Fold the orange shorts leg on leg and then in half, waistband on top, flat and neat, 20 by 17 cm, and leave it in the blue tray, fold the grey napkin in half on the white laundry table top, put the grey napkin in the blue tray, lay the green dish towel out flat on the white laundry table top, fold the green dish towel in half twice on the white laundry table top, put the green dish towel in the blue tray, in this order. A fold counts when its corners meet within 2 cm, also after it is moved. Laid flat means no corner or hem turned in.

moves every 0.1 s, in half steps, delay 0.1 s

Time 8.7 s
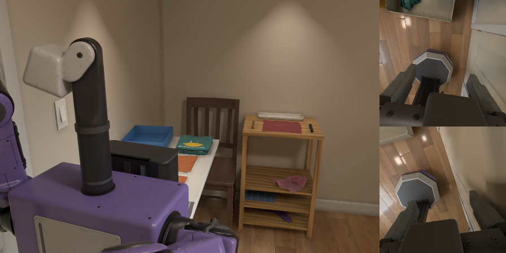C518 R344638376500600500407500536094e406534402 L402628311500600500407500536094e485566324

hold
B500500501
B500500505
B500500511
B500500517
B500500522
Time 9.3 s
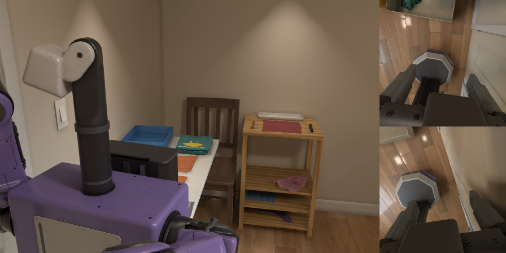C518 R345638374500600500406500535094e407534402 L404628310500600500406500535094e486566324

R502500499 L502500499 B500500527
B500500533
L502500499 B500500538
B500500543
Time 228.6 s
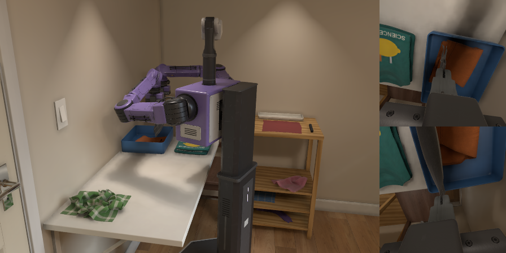C518 R458632766500600500401500515002e542580774 L452632716500600500401500514002e426603641

hold
hold
hold
hold
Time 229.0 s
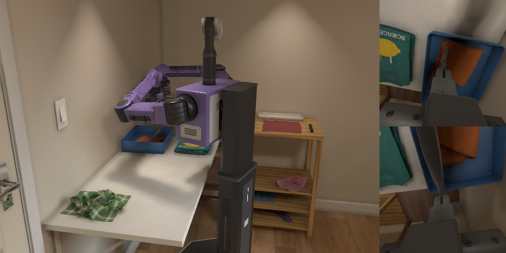C518 R458632766500600500401500515002e542580774 L452632716500600500401500514002e426603641

hold
hold
hold
hold
R472502503501500506500 L472502503501500506500
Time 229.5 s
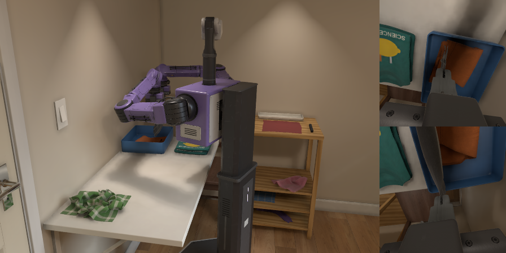C518 R458632766500600500401500515002e542580774 L452632716500600500401500514002e426603641

R443504507502500512500 L443504507502500512500
R420506511503500519500 L417506510502500517500
R411508511503500519500 L411508511503500519500
R411508511502500521500 L411508511501500520500
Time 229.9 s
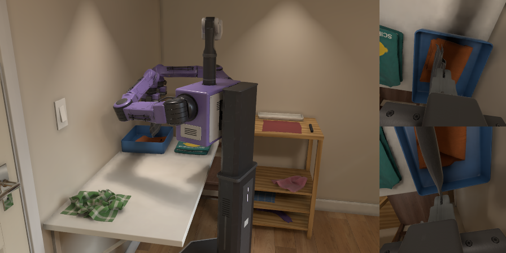C518 R449633767494600501401493515002e537581773 L443633717493600501401493514002e425602639

R413508512502500521500e454518490 L415508511502500521500
R424514511503500519500e461522491 L424512511503500519500
R435520509501500515500 L435518509503500514500
R440524507503500514500 L441524508502500512500
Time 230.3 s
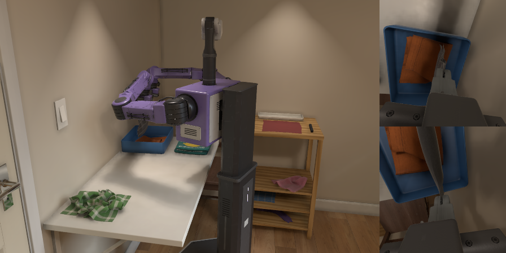C518 R435635769483598502403483514002e529583771 L429635719482598502403482514002e423600638

R443526507502500512500 L445528507502500512500
R445526507503500514500 L446528506502500512500
R449528506502500512500 L449528506502500512500
R463530503 L464530505
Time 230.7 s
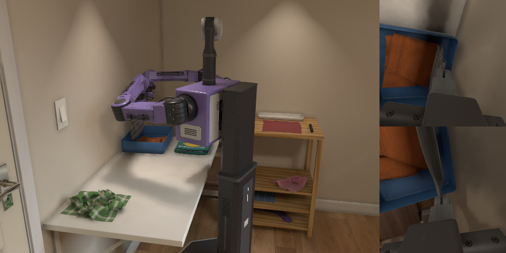C518 R426639770476597503404476514002e523586769 L419639720476597503404475514002e423601637

R483536502 L483536502e504528498
R496538502 L498540501
R504538500 L506538499
R514530497e513516507 L515528499
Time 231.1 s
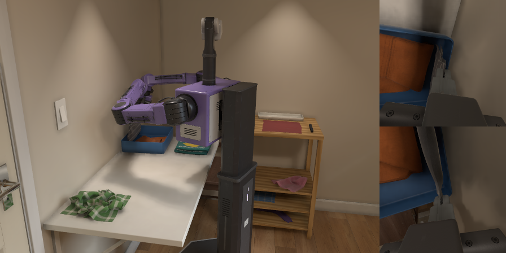C518 R422645771474596504405473514002e521588768 L416646721473596504405473514002e423605636

R523518497e519510510 L523516497
R531510495499500498500e524510512 L531508495501502497500
R534504496498500496500 L533504494500500496500
R535506493500500496500 L533506494499500494500
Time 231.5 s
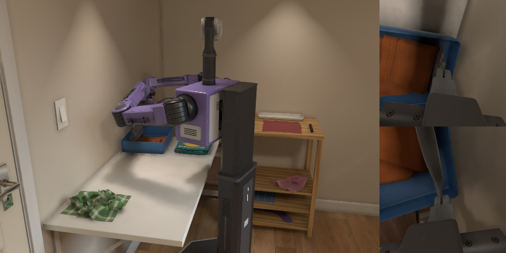C518 R426649770474596504405474514002e524590770 L420649721474596504405473514002e424608636

R531506495500500496500 L531506495
R529508496500500496500 L529508496500500496500
R526508498 L528510497500500496500
R523510497498500496500 L523512497
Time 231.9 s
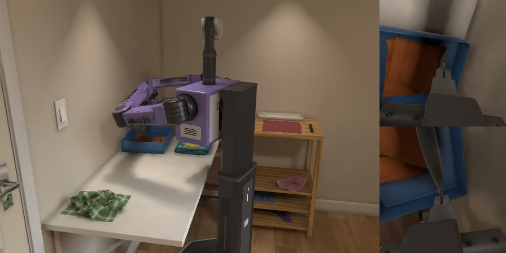C518 R431650769476597504404476514002e528590771 L425650720476597504404476514002e424609636

R521512498500500496500 L521512498498500496500
R520514496499500494500 L521512498498500496500
R520512496 L520512496500500496500
R515508499 L514508497
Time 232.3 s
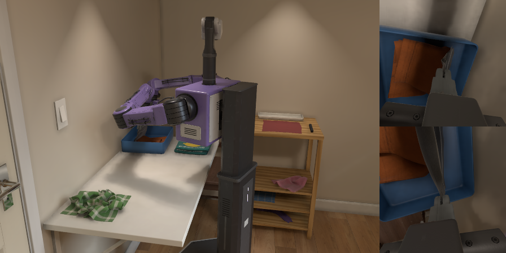C518 R435652769479598503403479514002e530591772 L429652719478598503403478514002e424610636

hold
hold
hold
R509502500500500496500 L510496502498500496500
R521504500498500492500 L521492500498500492500
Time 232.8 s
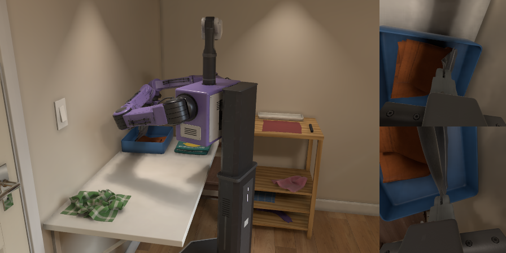C518 R437653769479598503403479514002e531591773 L430653719479598503403479514002e425611636

R530506500499498489500 L529488503499500489500
R532506501498498488500 L530488502498500488500
R530506498498498488500 L530492500498500488500
R528504497498500488500 L526496498498500488500
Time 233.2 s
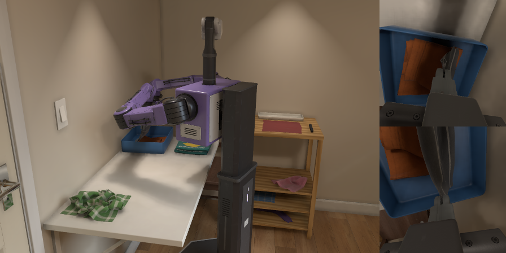C518 R441654769484599502402484514002e532590773 L434651719485599502402484514002e425611637

R525504496499500489500 L526500498499500489500
R525502496499500489500 L525502496499500489500
R519502497 L519502497
hold
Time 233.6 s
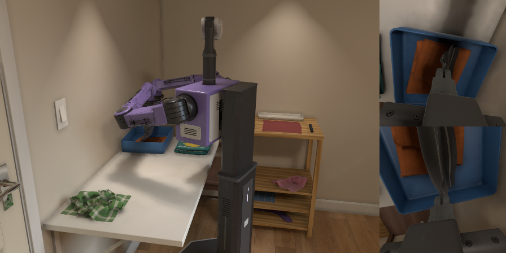C518 R445654768491600501401491514002e533589773 L438651719491600501401491514002e426611638

hold
hold
hold
hold
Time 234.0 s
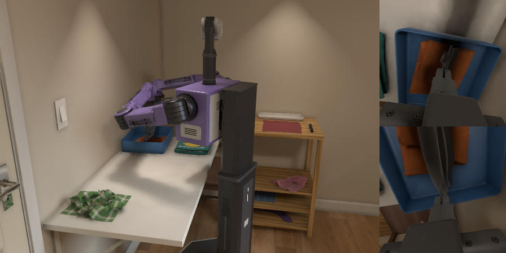C518 R446655768493600501401493514002e534589773 L439651719493600501401493514002e426612638

hold
hold
hold
R492500502 L494498501
R485500501501500502500e492506497 L488498502502500504500
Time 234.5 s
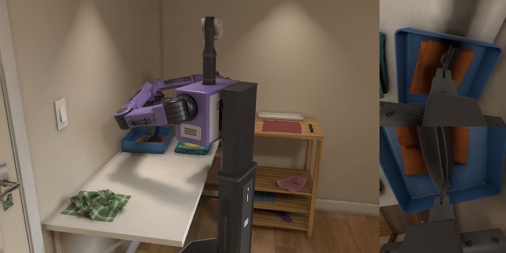C518 R446655768493600501401493514002e534589773 L439651719493600501401493514002e426612638

R479500502500500504500e492508497 L480498504500500504500
R479502502501500506500e495510498 L479500502501500506500
R480502504501500506500 L479500502501500506500
R481504503501500506500 L482502500501500506500
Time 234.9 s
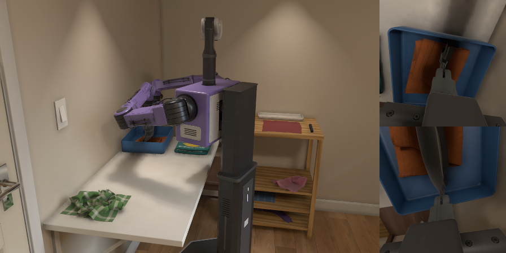C518 R443655769490600501401490514002e532590773 L436651719490600501401490514002e426611638

R483502502501500506500 L483504502501500506500
R485504501501500506500 L483506502501500506500
R489508501 L488510502
R494514501 L493512499
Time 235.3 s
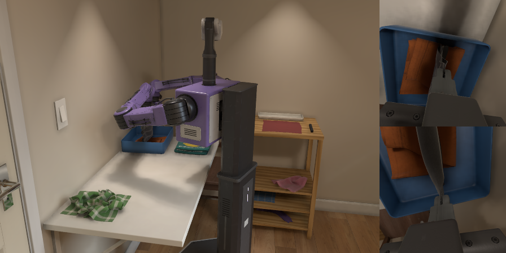C518 R440655769487599502402487513002e531591772 L433652720487599502402487514002e425611637

R496518500 L497516499
R497518499 L497518499
hold
R500506500
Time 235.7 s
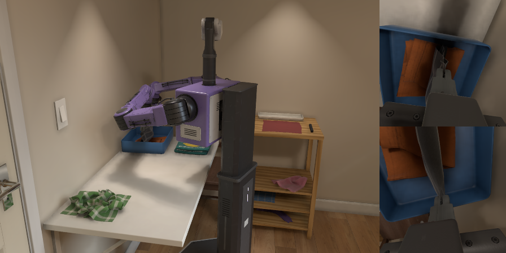C518 R439658769486599502402486513002e530592772 L433654720486599502402486514002e425612637

hold
hold
hold
L500500500
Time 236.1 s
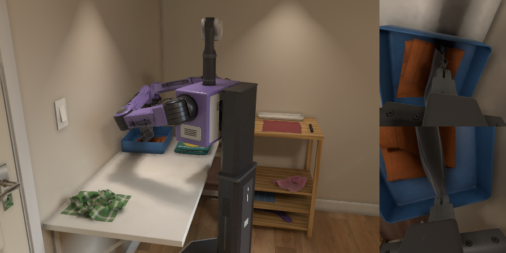C518 R439659769486599502402486513002e530592772 L432655720486599502402486514002e426613637

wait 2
R504504500501500502500 L506504499501500502500
R510510497500500504500 L511508499500500504500
R514514497501500506500 L515512499
R517516498501500506500 L517514498501500506500
R519518497502500508500 L519516497501500506500
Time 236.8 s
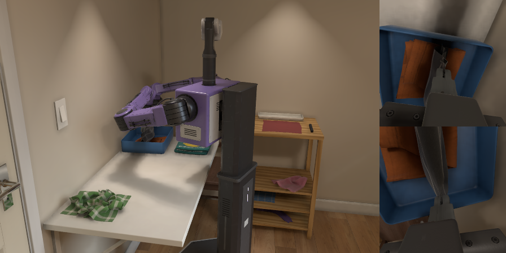C518 R441660769484599502402484513002e532593773 L434656720484599502402484514002e426613637

R520522496500500509500 L520520496501500511500e507514501
R523524497501500511500e540516508 L523522497501500511500e511518503
R526524498501500511500 L528524497501500511500
R526522498500500509500 L526524498500500509500
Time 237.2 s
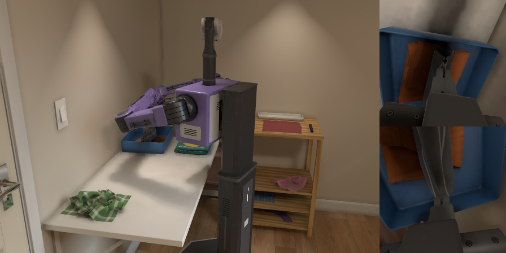C518 R444664768480598503403479513002e537594774 L437659719480598503403479514002e427615637

R525522496501500506500 L525524496501500506500
R522522495500500504500 L523522497501500506500
R522524495500500504500 L522522495
R523522497500500504500 L523522497500500504500
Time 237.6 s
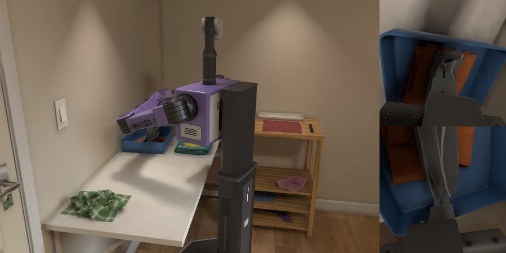C518 R448668768475597503404475513002e543596775 L441663719475597503404475513002e428618638

R523524497 L523522497
R523524497501500502500 L521522498501500502500
R520524496 L519522497
R519522497 L519520497
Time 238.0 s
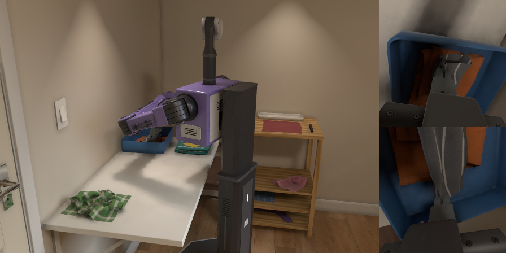C518 R452672767473596503405473513002e547597775 L445667718473596504405473513002e430620638

R517522498 L519520497
R519522497 L520518499
R519522497 L517518498
R512516498 L512512498
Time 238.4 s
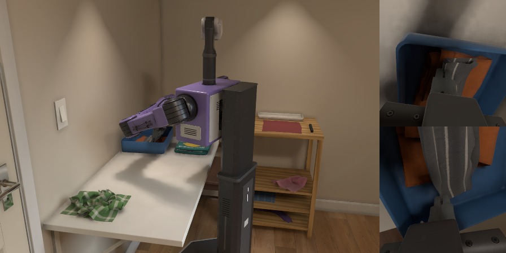C518 R455675767473596504405473513002e550598775 L448670718473596504405473513002e431622638

R506508499
hold
hold
L500500500
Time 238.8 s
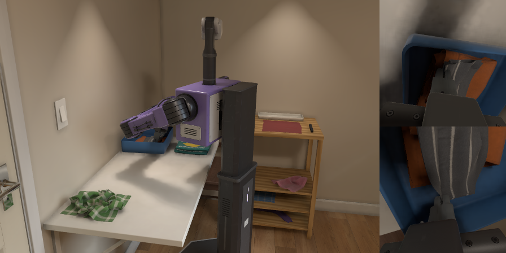C518 R457678767473596504405473513002e551599775 L450672718473596504405473513002e431623639

R500500500500500500507 L500500500500500500507
R502498499 L502500499
R504498498500500500510 L504498498500500500514
R506496499 L506496499
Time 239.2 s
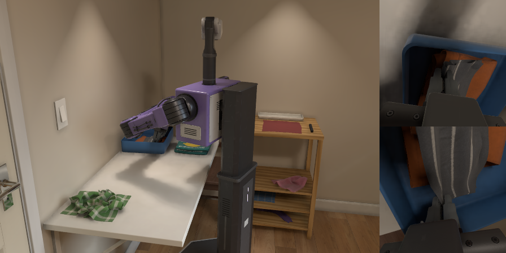C518 R457677767473596504405473513019e551599775 L450672718473596504405473513018e431623639

R506496499500500500509 L506494499500500500510
R508496498 L508496498
R507494496500500500503 L508494498
R505488497499500494500 L506488499499500494500
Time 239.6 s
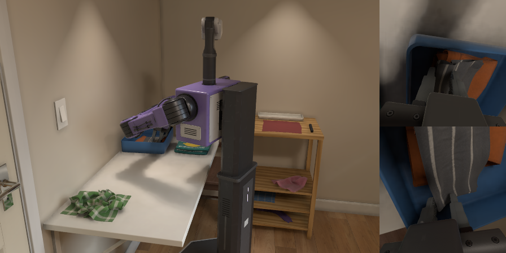C518 R458677766473596504405473513031e552598775 L451671717473596504405473513029e431623639

R504478498498500488503 L504478500498500488505
R502472499498500483500e482494500 L502472499498500483500
R502470499497500481500 L504470498497500481503
R504470500499500480500 L504470498497500481500
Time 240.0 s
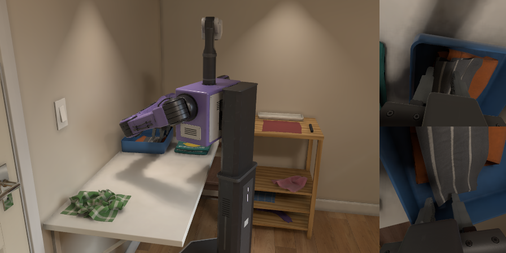C518 R459673766479598503403479513034e551597775 L452668717480598503403480513037e431622639

R504468498497500481512 L502468499497500481509
R495458496498500483500 L495464498498500483500
R484448490498500488509 L485458497498500488510
R476440488499500489500 L480456497499500489500
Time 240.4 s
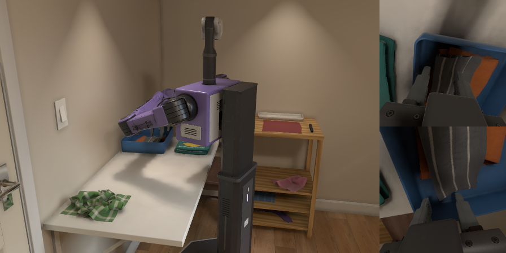C518 R459667766490599501401490514055e547595775 L452662717490600501401490514055e430620638

R474436484500500491510 L476454497500500491509
R475436486500500491500 L476452497500500491500e489482497
R475436486500500491509 L476452497498500492510
R473438487500500491500 L476452497498500492500
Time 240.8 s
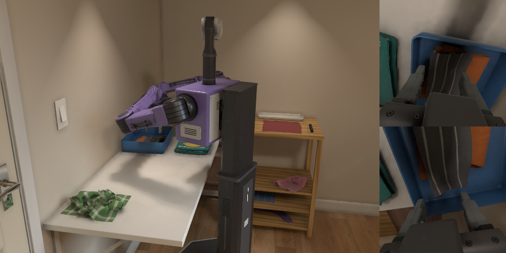C518 R455657763495600501401495514074e540590775 L448654717496600501401496514074e427616637

R476440488498500492500e466478491 L478456498498500492500
R482458491 L486470499
R491478496498500496500 L493484499
hold
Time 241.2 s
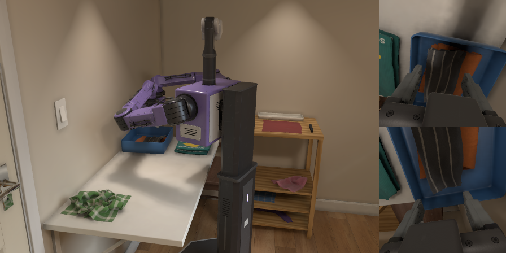C518 R451648762499600500401499514074e534586773 L445648716500600500401500514075e426613637

hold
R500500500
R500500496500502500497 L498500496500502500497
R499496473500512500500 L490496476500512500500
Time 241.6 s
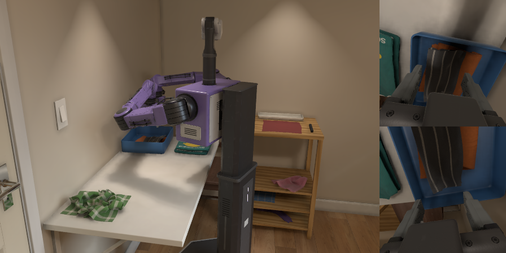C518 R451647762500600500401500514073e534586773 L445647716500600500401500514073e426612637

R498492449500524500497 L480492454500524500496
R499488428500532500500 L473488435500532500500
R497486422500536500497 L471488427500534500497
R499488421500536500500e479480491 L471488427500534500500
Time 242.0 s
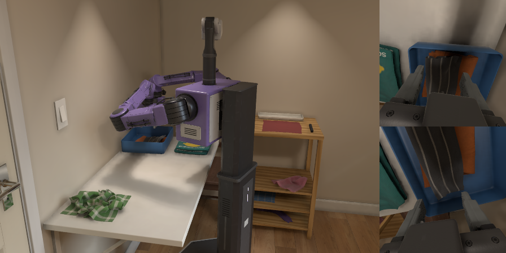C518 R450646753500600500404500527065e532584772 L441646709500600500404500527065e422611631

R498488424500536500497e477482490 L472490429499536498497
R498490424500534500500e473480487 L472490429499536498500
R497488422500534500497e472476485 L472488429499536498497
R499488421500536500500e471476484 L471488427498536501500
